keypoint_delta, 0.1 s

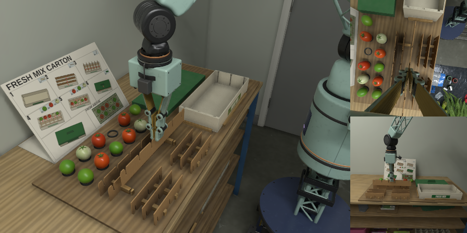R -53 548 689, -1 100 0, 87 1 -49, 2. Base. Camera 695, 0 58 82, 100 -1 0

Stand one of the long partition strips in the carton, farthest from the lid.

R531479537506500498498500502 B500500500
